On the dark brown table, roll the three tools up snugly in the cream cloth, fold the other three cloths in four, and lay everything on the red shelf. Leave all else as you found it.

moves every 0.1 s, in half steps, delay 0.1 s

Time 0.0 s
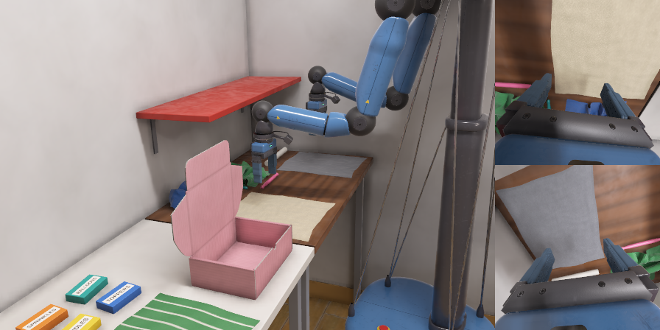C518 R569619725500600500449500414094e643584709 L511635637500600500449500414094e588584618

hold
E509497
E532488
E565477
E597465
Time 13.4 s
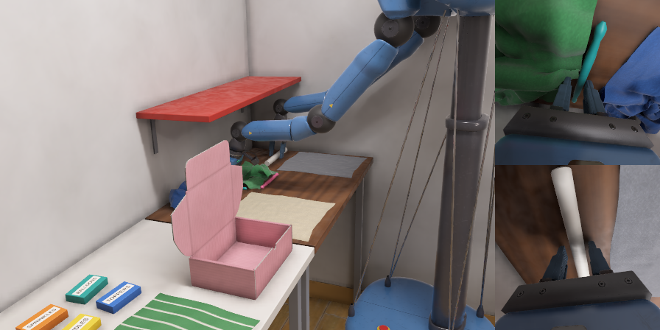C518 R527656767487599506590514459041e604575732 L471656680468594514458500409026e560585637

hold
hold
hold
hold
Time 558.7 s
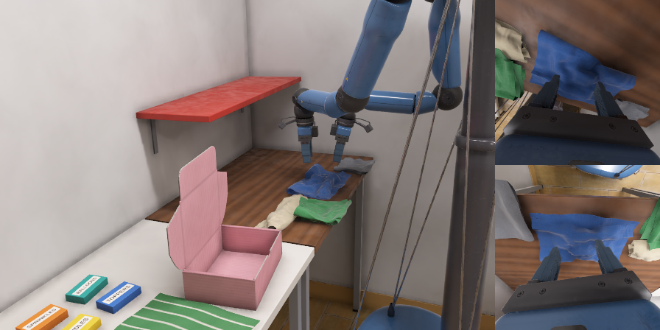C518 R579632673480598508473503404068e668572648 L552632677507600497527501596066e578560605

R490496480496526505500 L498496527503526501500
R491498487498518504500 L500496519500518500500
R495498492499510503500 L499498510500510500500
hold
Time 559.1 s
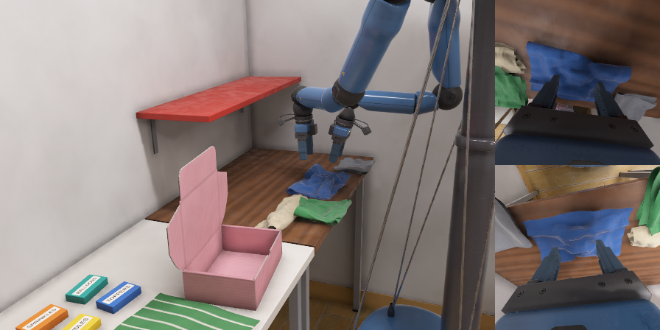C518 R577631670478597510459500409068e668572649 L552631681507600497541500591066e577557609

hold
L500498500500500500500
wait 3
R500504500 L500504500
R499516498e500516500 L500516500e499518498
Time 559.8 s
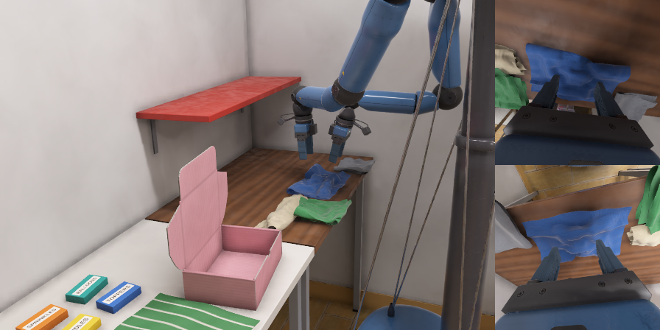C518 R577631670478597510459500409068e669572649 L552631681506600497542500591066e577557610

R499530498e500536500 L500532500e501536497
R500544500e500544500 L499546498e499544498
R500552500500502500500e500542500 L500552500e498540501
R500548500e500540500 L500546500e500540500
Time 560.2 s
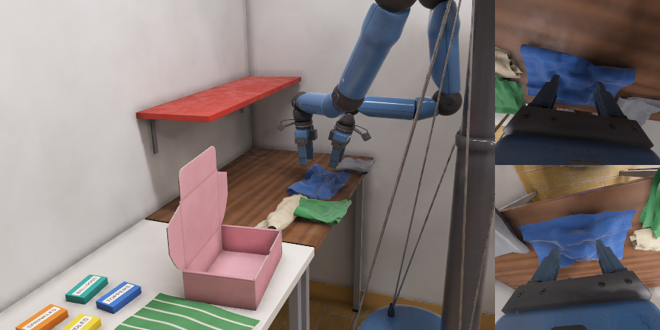C518 R577639669478597510458500409068e668581649 L552640681506600497542500591066e576565610

R500540500e500540500 L500540500e500540500
R500538500e500540500 L500538500e500540500
R500534500e500540500 L500534500e501542497
R500522500e500536500 L500522500e502540496
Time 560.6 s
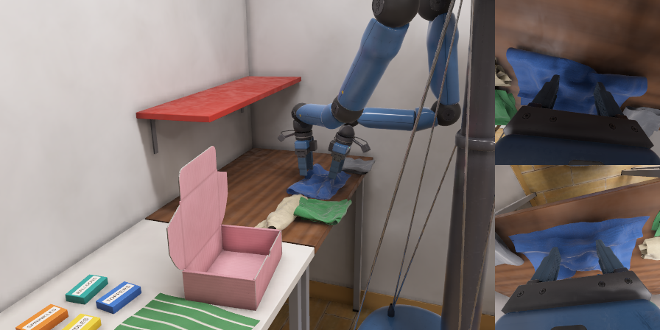C518 R577649669478597510458500409068e668590649 L552649681506600497542500591066e576574610

hold
hold
hold
hold
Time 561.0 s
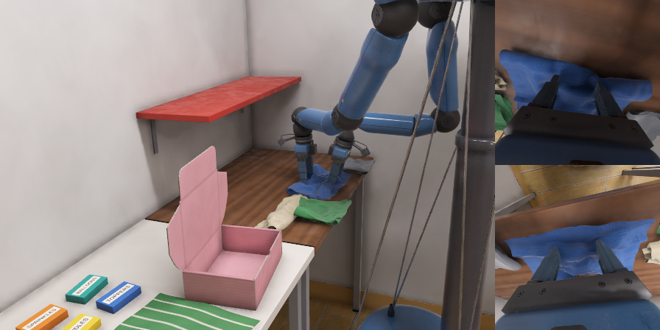C518 R577651670478597510458500409068e668592649 L552651681506600497542500591066e577577610

hold
R502504499 L504504502500502500500
R502508499500504500496 L508508505500506500497
R503512498500508500500 L513512506500510500500
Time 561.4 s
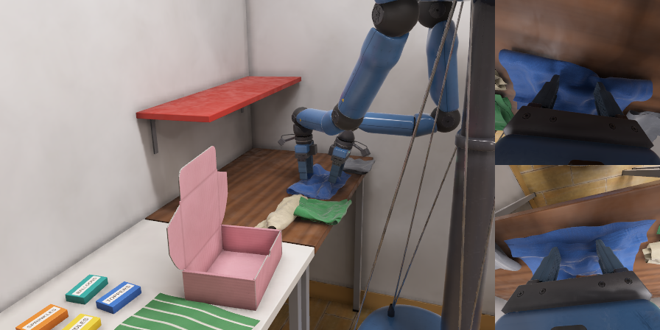C518 R577651669478597510457500409068e669592649 L552652681506600497543500590066e577576610

R503516498500510500500 L515514505500510500500
R503518498 L509516504500506500500
R502516499500502500500 L504516502502504499500
R500514500 L501516502
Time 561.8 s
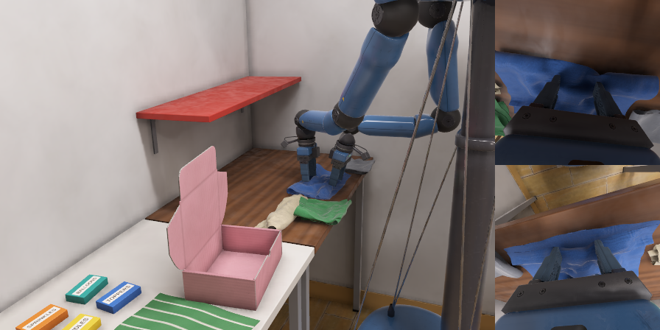C518 R578655669479597511453500412064e669592649 L554654682506600496548500588063e577576612

R500514500 L500516500
R500514500 L499514498
R500512500 L500510500
R500510500 L500506500
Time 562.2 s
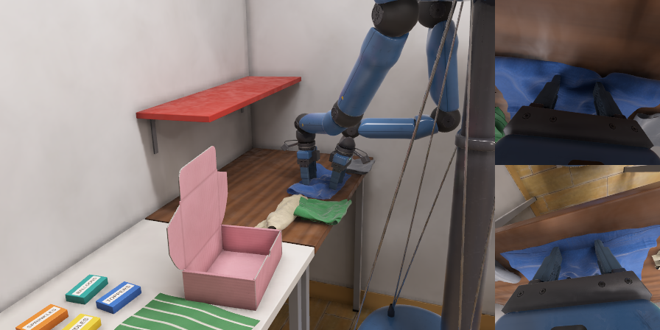C518 R578657669479597511453500412064e669592649 L555658683507600497548499587063e577574613

L500508500
hold
R500512500 L500508500500500500500
hold
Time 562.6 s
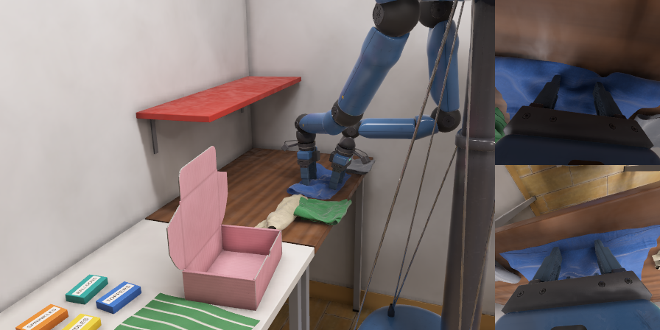C518 R578657669479597512453500412064e668592649 L555658683506600497548500588063e577574613

R500512500500500500493 L500508500500500500494
hold
L500508500499500498500
hold
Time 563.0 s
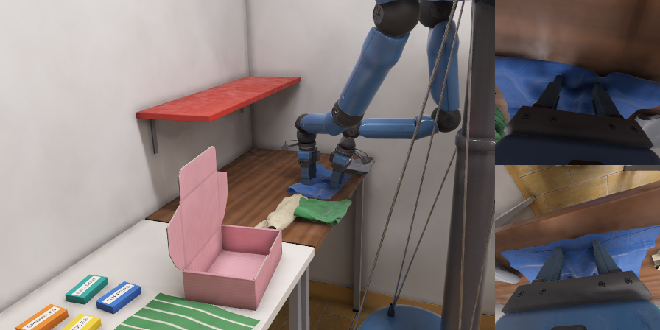C518 R578657669478597512453500412057e669592649 L555658683505600497548500588058e577575613

R501512502499500498493 L499508498499500498493
hold
R501512502500500500493 L501508497499500498493
hold
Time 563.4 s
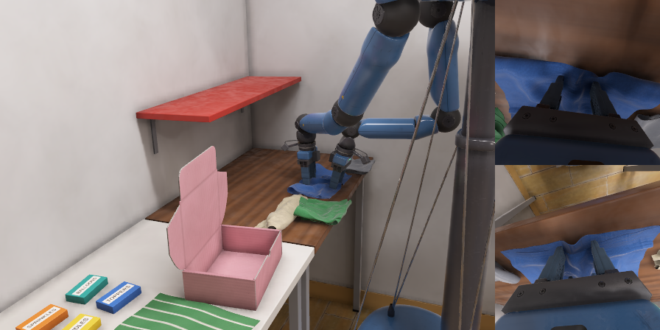C518 R578657669478597512453500412045e668592649 L555658683506600497548500587045e577574613

R501512502499500498493 L500508500499500498493
hold
R500512500499500498493 L502508499500500500493
hold
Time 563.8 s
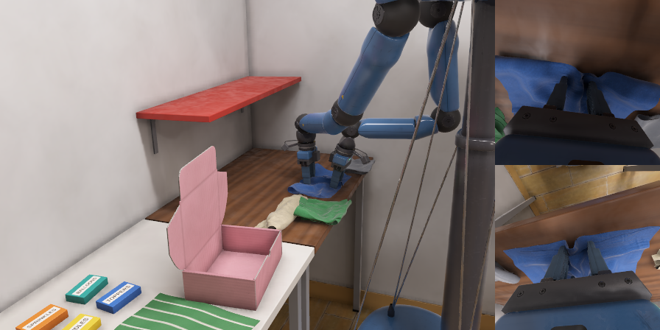C518 R578657669478597511453500412032e668592649 L555658683506600497549500587032e577574613

R501512502500500500493 L502508499499500498492
hold
R503512501500500500493 L499508498501500497493
hold
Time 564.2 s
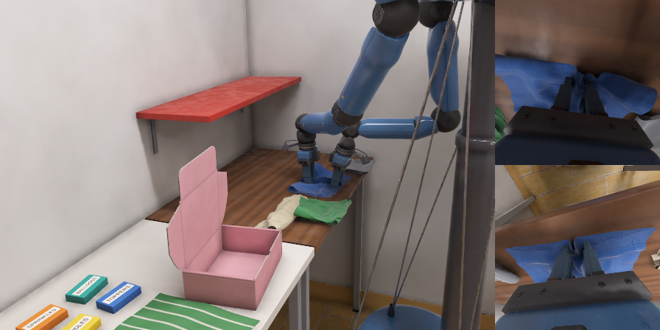C518 R577657669478597512453500412020e668592649 L555658683506600497549500587019e577574613

R503512501499500498492 L500508500500498500493
hold
hold
hold
R503512501499500498494 L502508499499500498494
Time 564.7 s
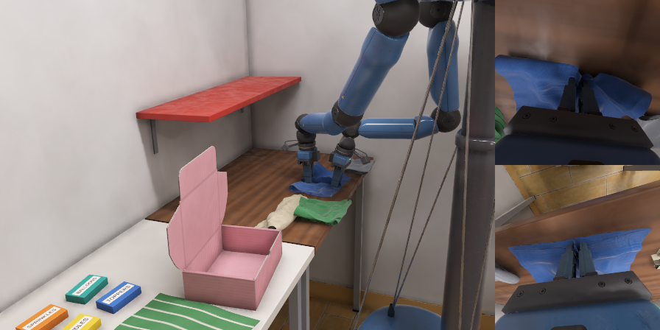C518 R578657669478597512453500412013e669592649 L555658683506600497548500588013e577575613

R503512501499500498494 L502508499499500498494
hold
L499508498
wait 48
R498500501500500500500 L498502501
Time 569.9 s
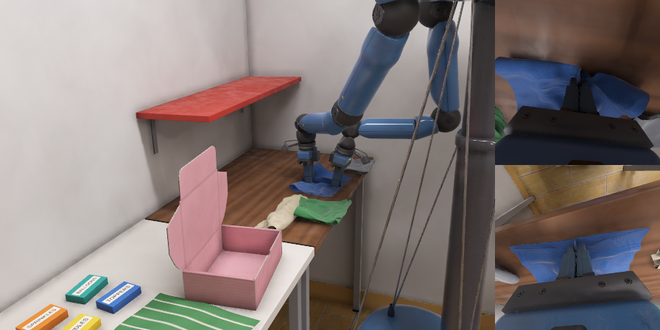C518 R578657669478597511453499412007e669592649 L555658683506600497548500588007e577574613

hold
hold
hold
R500502500 L500502500
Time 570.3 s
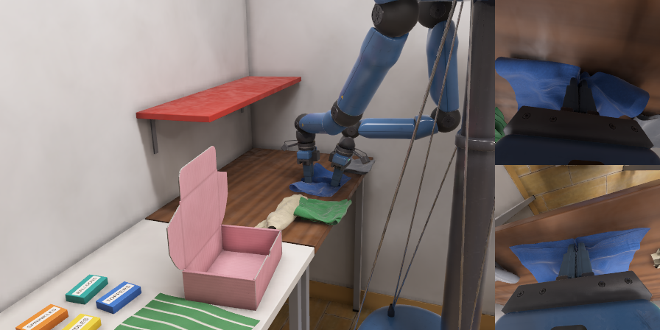C518 R577657669478597511453499412006e669592649 L554658683506600497548500588006e577574613

R500500500 L500500500
hold
hold
hold
R500500500 L500500500
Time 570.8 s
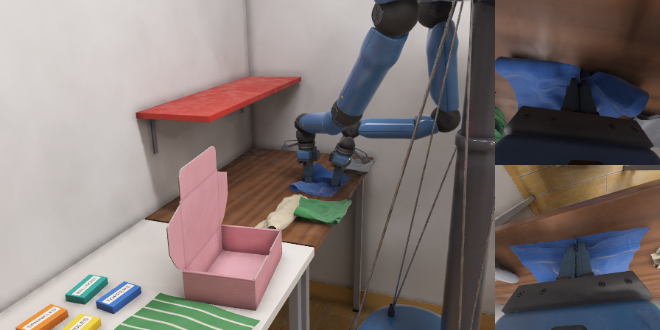C518 R577657669478597511453499412006e669592649 L555658683506600497548500588006e577574613

hold
hold
hold
R500500500500500500504 L500500500500500500504
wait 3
R500502500500500500495 L500500500500500500495
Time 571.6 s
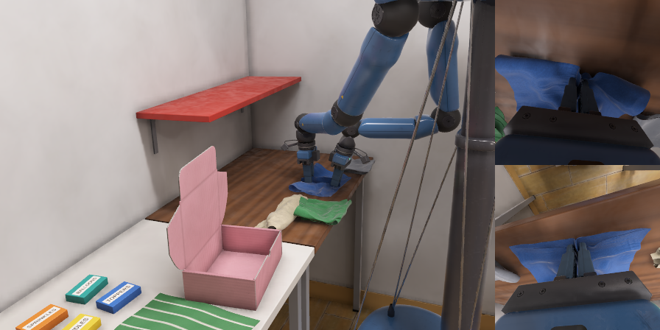C518 R577657669478597511453499412010e669592649 L555657683506600497548500588010e577574613

R500500500500500500495 L500500500500500500495
R500500500500500500495 L500502500500500500495
hold
hold
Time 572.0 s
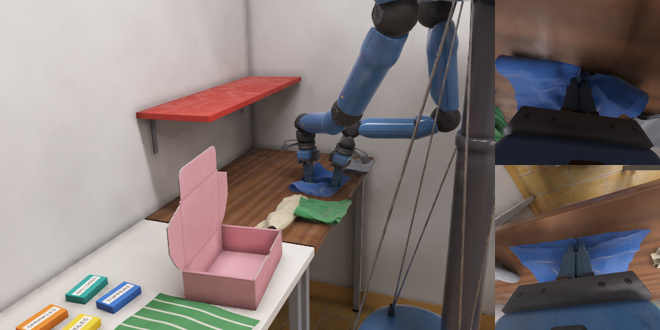C518 R577657669478597511453499412006e669592649 L555657683506600497548500588006e577574613

hold
hold
R500502500500500500490 L500500500500500500490
hold
R500500500
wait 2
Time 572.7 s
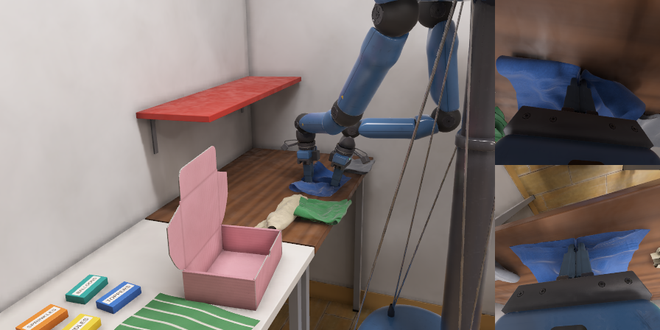C518 R577657669477597511453499412005e669592649 L555657683506600497548500588004e577574613

L500502500
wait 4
R503504501 L501502497
R503504501501502497500 L501500497500502500500
R503492501 L499490498
R500480500499504498500 L499478498500504500500
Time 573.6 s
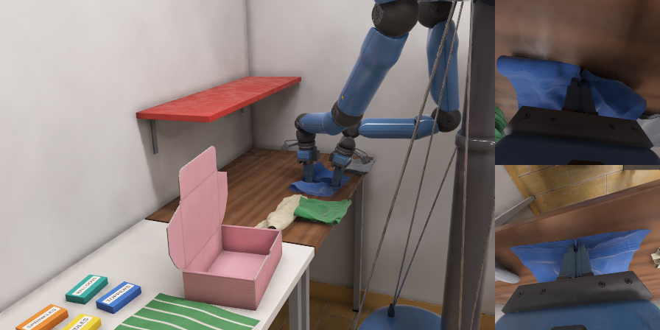C518 R578657669478597512452500412005e669592649 L555657683506600497549500587004e577575612

R500470500 L500468500500504500500
R500462500500504500500 L500462500500504500500
R500460500 L500458500
R499460498500500500500 L500458500
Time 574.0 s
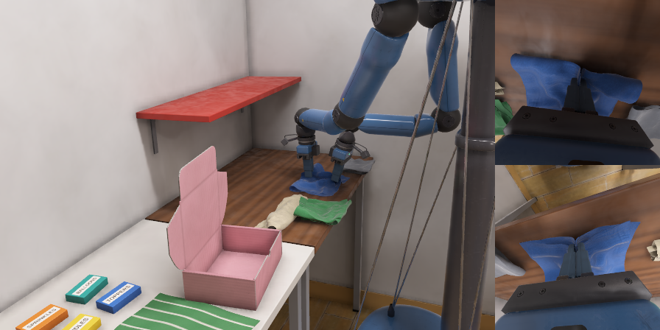C518 R578651669479597512450500414005e669592649 L554651683506600497551499586004e578576611

R497460499500498500500 L500460500500498500500
R498460501500498500500 L499460498
R501460502500498500500 L499460498498498501500
R501460502500496500500 L499460498498496501500
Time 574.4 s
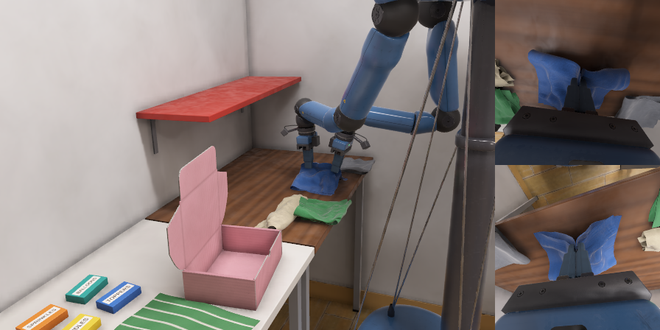C518 R577642669479597512450500413005e669592649 L554642683506600497550499586004e578578609

R501460502 L500462500
R501462502500496500500 L501462497499496498500
R502462503501486497500 L497460495499486498500
R502460506500476496500 L495460492500476500500
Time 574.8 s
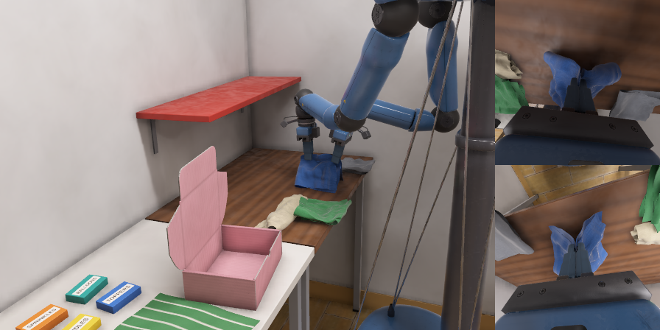C518 R578632669478597511454500411005e667592649 L554632682506600497547500589004e578578609

R500460512498472497500 L492462488500472500500
R502464515499470498500 L490464485500470500500
R501472516501470497500 L490472485500470500500
R500482514501470497500 L492482484500470500500
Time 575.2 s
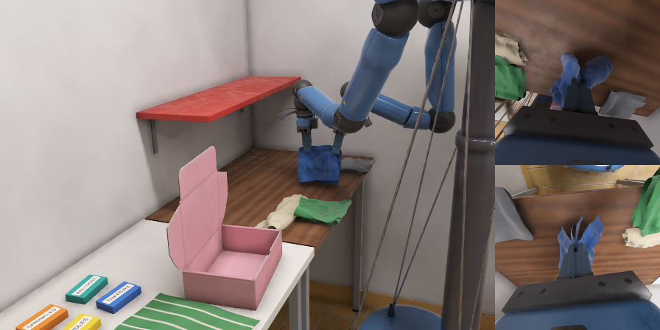C518 R578625672478597506472500404005e664593649 L553624680507600498529500596004e578579607

R498490515502470496500 L493490485502470499500
R496496517503468498500 L492496488504468500500
R494498516503468498500 L494500490504468500500
R492498517506470498500 L492500488503470501500
